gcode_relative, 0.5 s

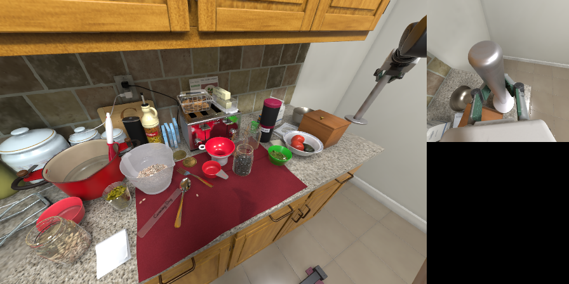R 973 -197 1241, 72 -26 -64, -34 -94 0, 21. Base. Head 23 38. Camera 60 234 1412, 73 31 -61, 39 -92 0

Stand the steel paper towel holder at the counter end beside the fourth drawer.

G91 G1 X-3.2 Y-28.0 Z-89.5 A0.4 B1.4 C-2.3 S0.0
